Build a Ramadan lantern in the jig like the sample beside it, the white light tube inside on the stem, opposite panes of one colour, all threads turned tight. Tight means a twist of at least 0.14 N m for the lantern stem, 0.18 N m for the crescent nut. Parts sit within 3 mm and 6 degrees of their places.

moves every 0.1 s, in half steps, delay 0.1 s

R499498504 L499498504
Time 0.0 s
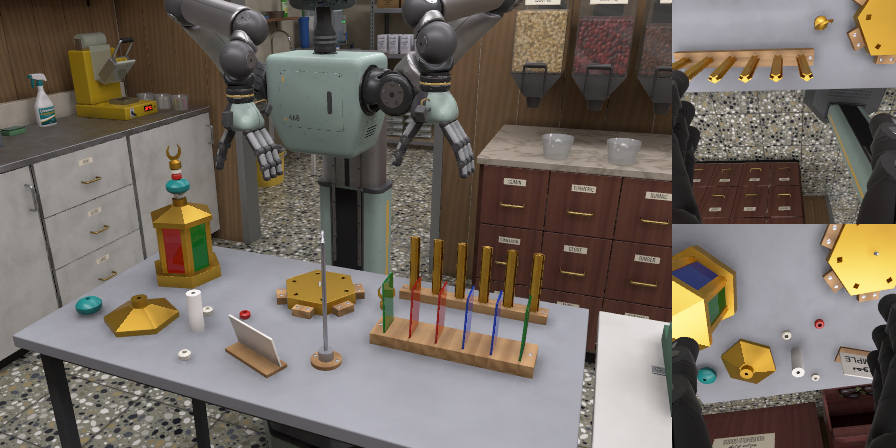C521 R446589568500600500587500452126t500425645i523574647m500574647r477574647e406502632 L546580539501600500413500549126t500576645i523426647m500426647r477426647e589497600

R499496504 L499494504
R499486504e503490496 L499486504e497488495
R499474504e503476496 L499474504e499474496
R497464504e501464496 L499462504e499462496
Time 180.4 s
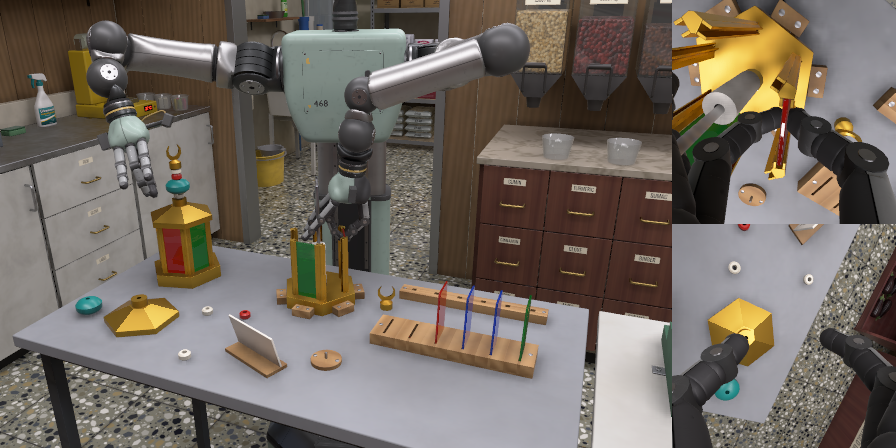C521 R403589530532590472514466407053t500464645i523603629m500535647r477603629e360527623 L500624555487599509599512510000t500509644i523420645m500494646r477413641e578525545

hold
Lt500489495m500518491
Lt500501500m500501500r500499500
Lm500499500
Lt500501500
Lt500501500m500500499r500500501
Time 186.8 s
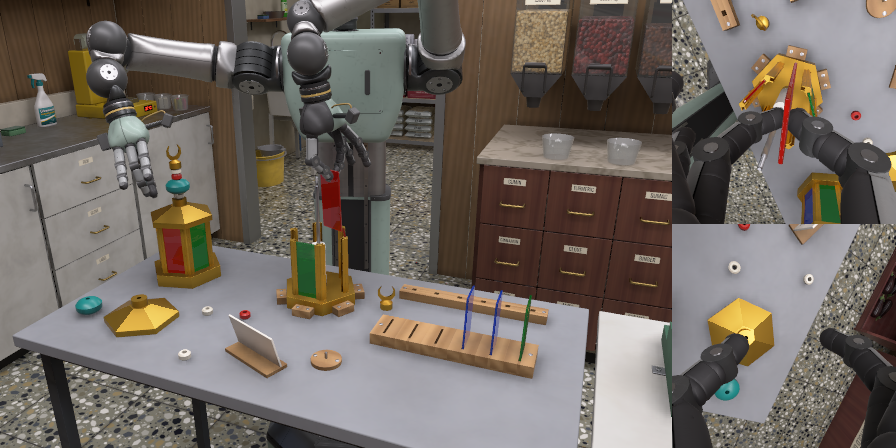C521 R403589530532590472514466407053t500464645i523603629m500535647r477603629e360527623 L492583536518598501423514437000t500510644i523423645m500495646r477423645e547483566

L408500566500580502500
L431510549500560502500
L458522534502540502500
L481532515502520502500
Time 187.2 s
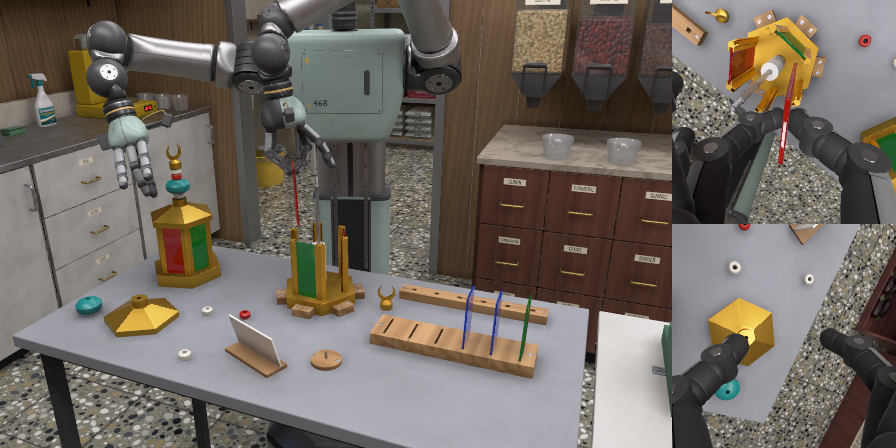C521 R402589530532590472514466407053t500464645i523603629m500535647r477603629e360527622 L473584548515598492402514485000t500510644i523423645m500495646r477423645e532480574

L497534504
L504522503
L504506503
hold
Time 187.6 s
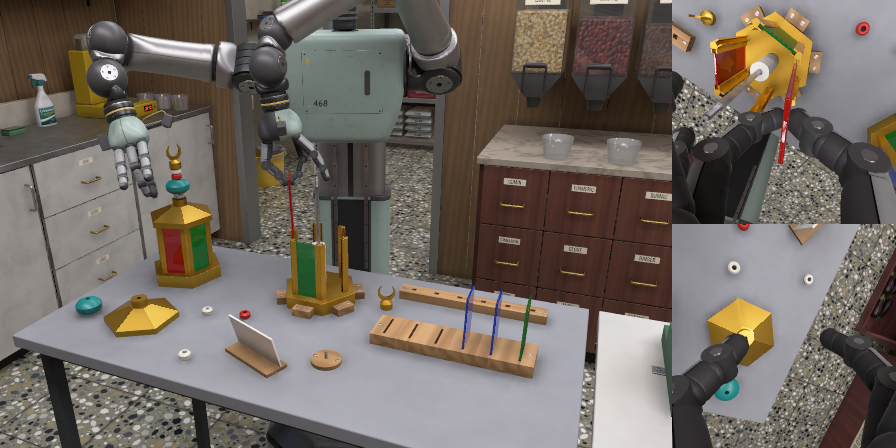C521 R403589529532590472514466407053t500464645i523603629m500535647r477603629e360527622 L472590549514599492401514490000t500510644i523423645m500495646r477423645e529483573

hold
hold
hold
hold
hold
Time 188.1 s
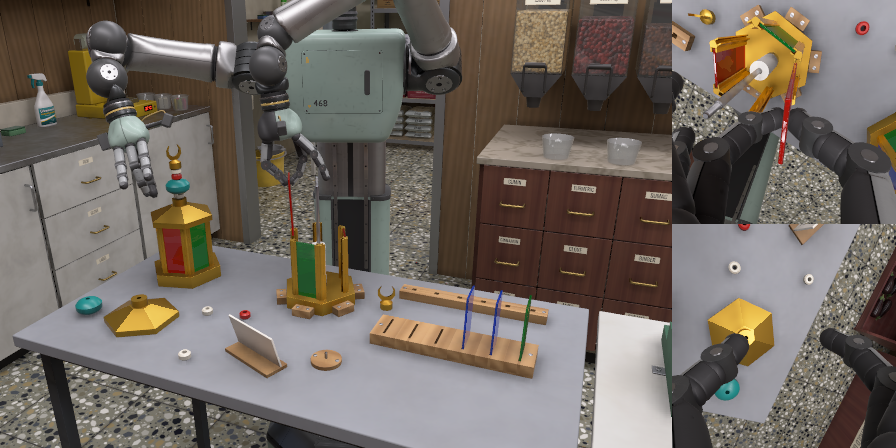C521 R403589530532590472514466407053t500464645i523603629m500535647r477603629e360527623 L472590549514599492401513490000t500510644i523423645m500495646r477423645e529483572

hold
L504498503
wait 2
L504502499500500502500
L507502497499500506500
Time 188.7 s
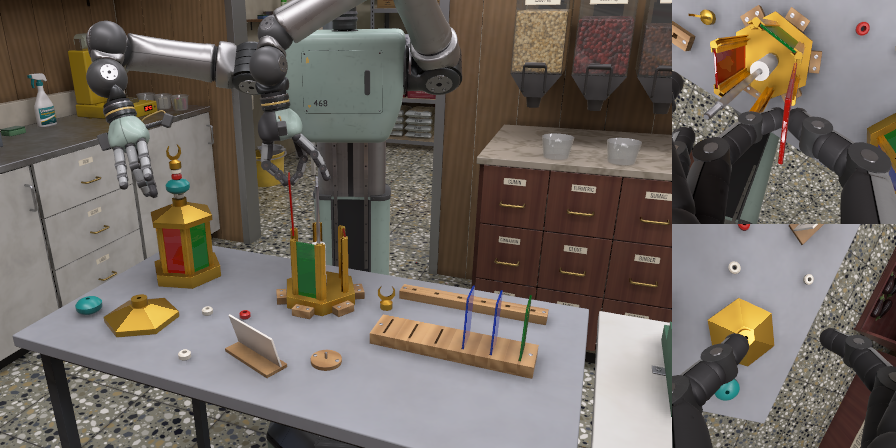C521 R403589530532590472514466407053t500464645i523603629m500535647r477603629e360527623 L472590549514599492401513490000t500510644i523423645m500495646r477423645e529483572

L506502499
hold
hold
hold
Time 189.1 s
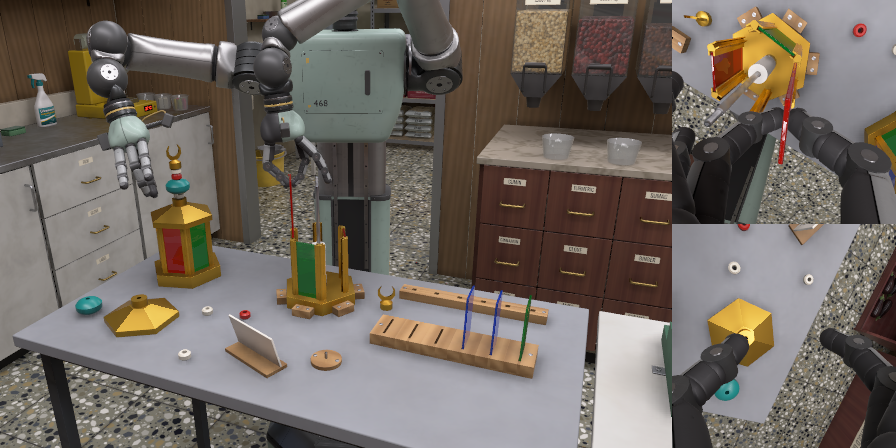C521 R403589530532590472514466407053t500464645i523603629m500535647r477603629e360527623 L473591549512599491401511490000t500510644i523423645m500495646r477423645e532483571

hold
hold
L504498503
hold
hold
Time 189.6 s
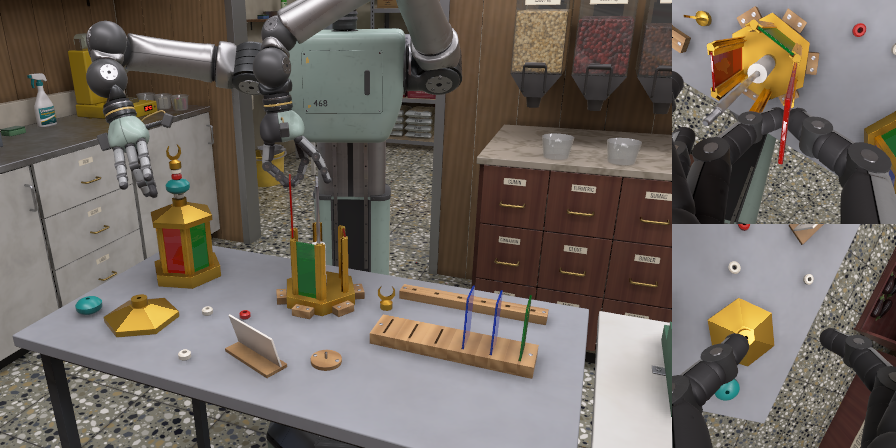C521 R403589530532590472513466407053t500464645i523603629m500535647r477603629e360527623 L472591549512599491401511490000t500510644i523423645m500495646r477423645e531483571

hold
hold
L501498504
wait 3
L502500502
hold
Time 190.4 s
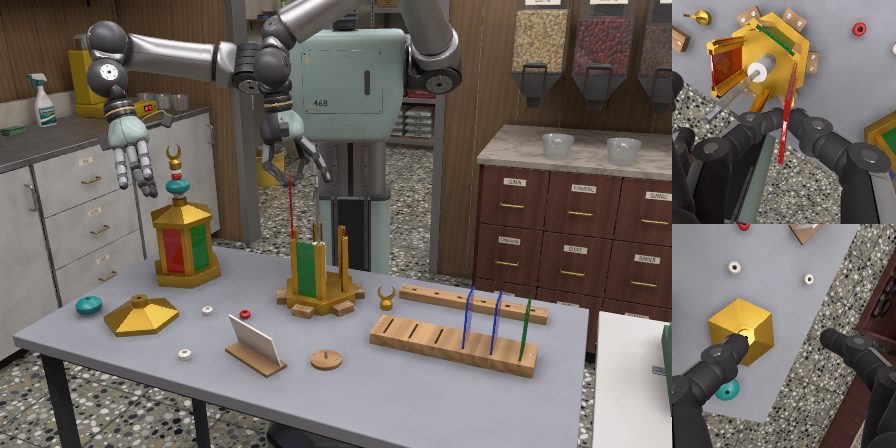C521 R403589530532590472514466407053t500464645i523603629m500535647r477603629e360527623 L472591549512599491401511490000t500510644i523423645m500495646r477423645e531483571

hold
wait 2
L504500503
L504502501500500502500
L504506501
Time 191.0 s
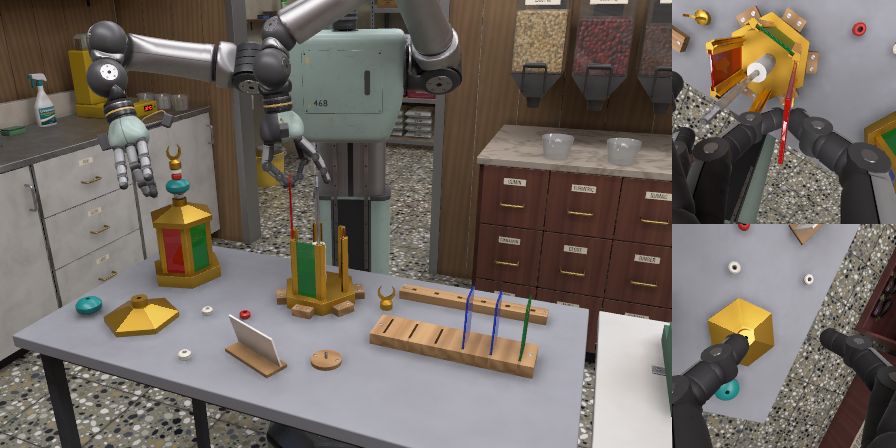C521 R403589530532590472514466407053t500464645i523603629m500535647r477603629e360527623 L472591549512599491401511490000t500510644i523423645m500495646r477423645e531484571

L504506503
L504508503
L502506502
hold
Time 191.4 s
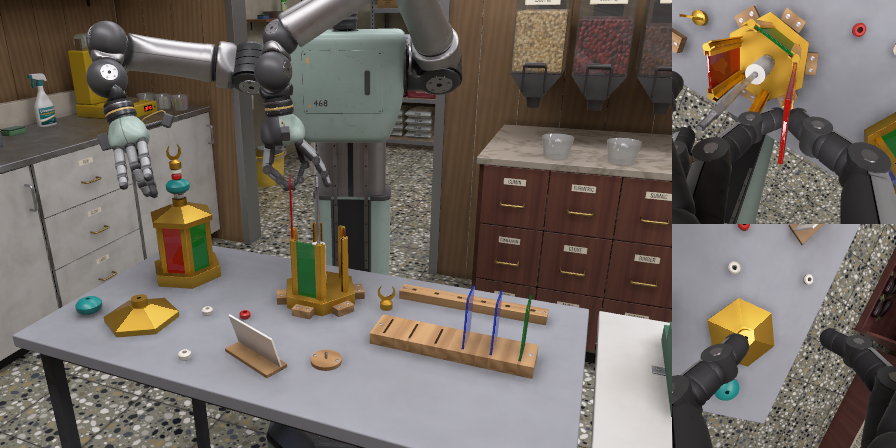C521 R403589530532590472514466407053t500464645i523603629m500535647r477603629e360527623 L472593549511599491401510490000t500510644i523423645m500495646r477423645e532484570

hold
hold
L504520503
L504544503
L502564502
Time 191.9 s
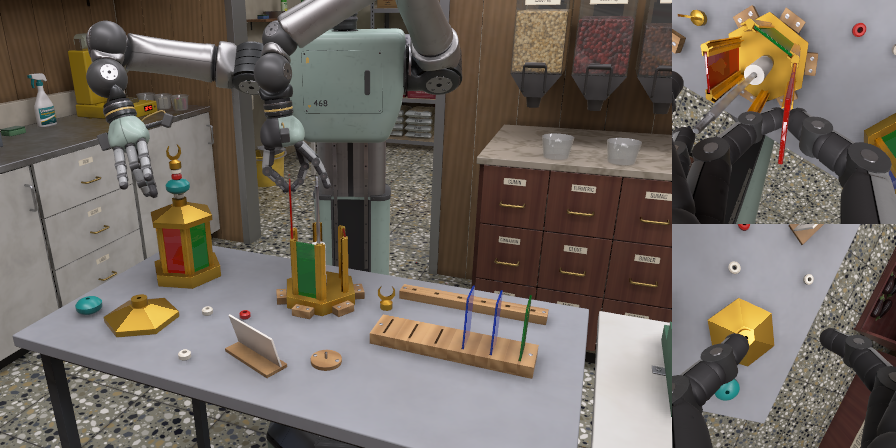C521 R403589530532590472514466407053t500464645i523603629m500535647r477603629e360527623 L472595549511599491401510490000t500510644i523423645m500495646r477423645e531486569

L502576500
L502584502e477560466
L502580502e487572457
L504566503e492570460
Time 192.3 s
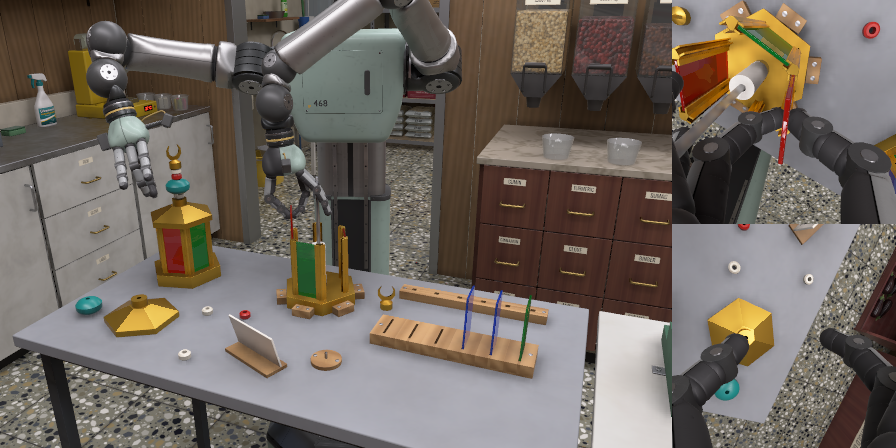C521 R402589530532590472514466407053t500464645i523603629m500535647r477603629e360527623 L472611549511599492401511490000t500510644i523423645m500495646r477423645e527495563

L504546501e492550476
L504530503e492534487
L501520504e496526489
L502510502
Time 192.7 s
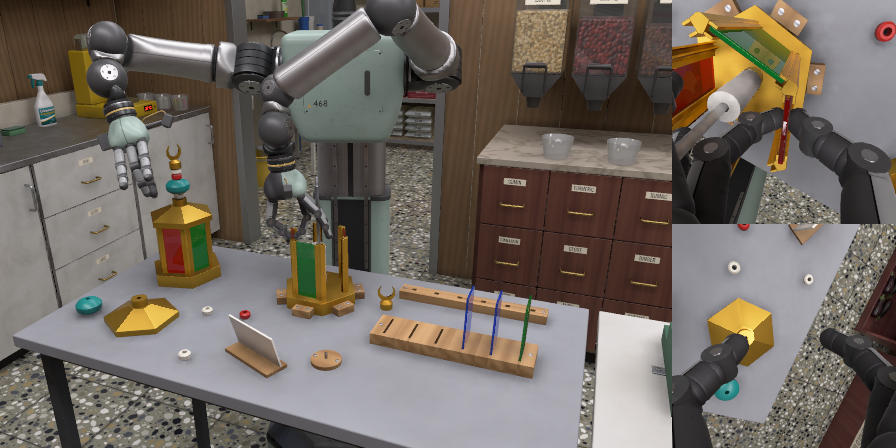C521 R403589530532590472514466407053t500464645i523603629m500535647r477603629e360527623 L473623549511599492401511490000t500510644i523423645m500495646r477423645e526507557

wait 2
Lt500485492m500523487
Lt500495498m500508497
Lt500501500m500500501
Lm500499500
Lt500501500
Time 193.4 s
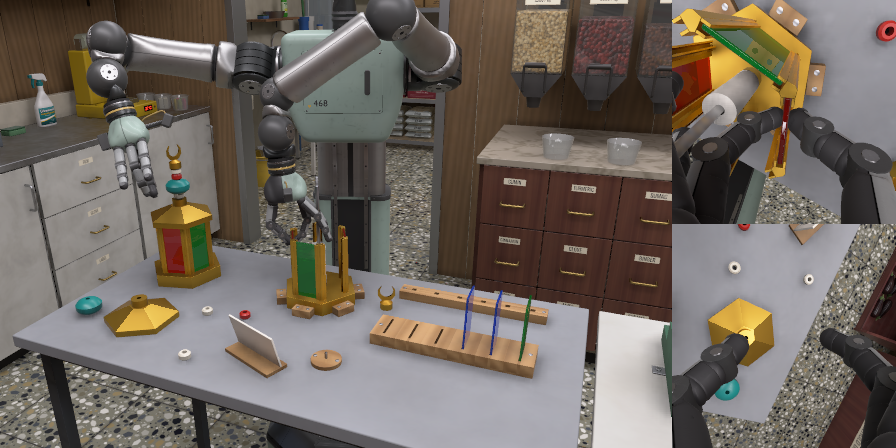C521 R403589530532590472514466407053t500464645i523603629m500535647r477603629e360527623 L472624549511599491401510490001t500511644i523423645m500493647r477423645e526508556

L502498502t500501500m500500499
L502480502t500503500i500497499m500497499r500497499
L500456502t500508500i500489495m500491499r500490495
L491432503t500509500i500483491m500490500r500486493
L484412501t500506501i500484490r500486492
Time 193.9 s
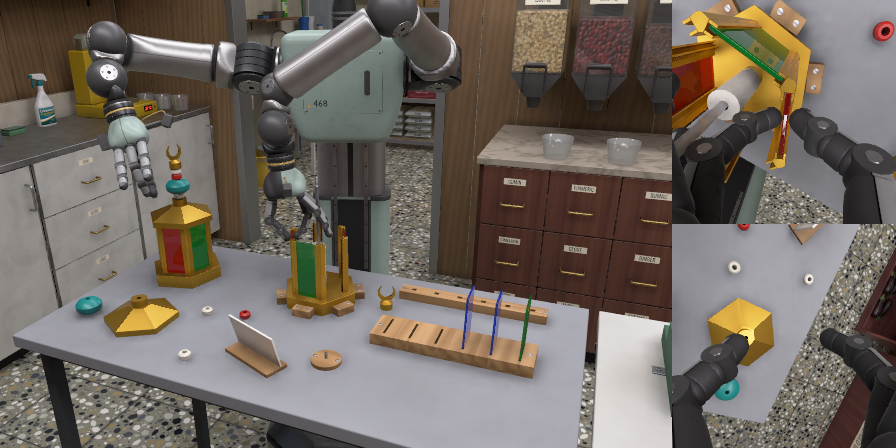C521 R403589530532590472514466407053t500464645i523603629m500535647r477603629e360527623 L472620549511599491401510490007t500514644i523419644m500489646r477419643e527506557

L486392502i500488491r500488492
L496380501t500500501i500491493m500499501r500489492
L504388501i500494495r500492493
L511404498502498500500i500496497
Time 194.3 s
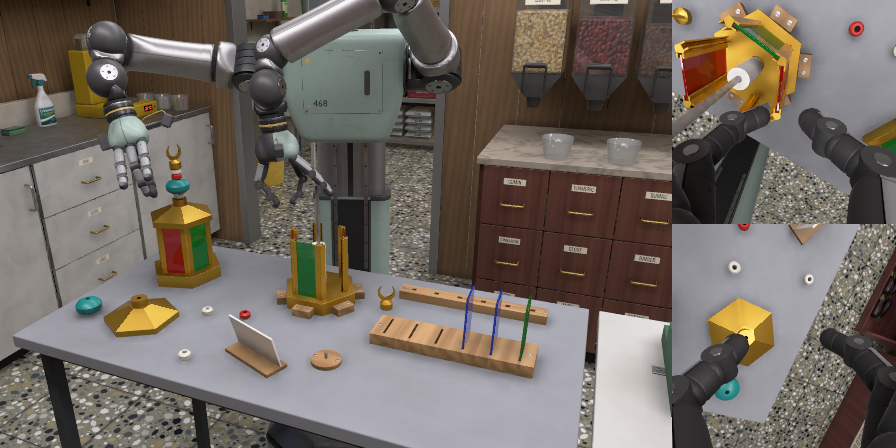C521 R402589530532590472514466407053t500464645i523603629m500535647r477603629e360527623 L469598549511599491401510490021t500520645i523402633m500482646r477403634e530494563

L526442488502482498500
L545480475500462498500i500499499
L568514459500440500500r500498498e541514472
L590532446500426500500r500495496e554512470
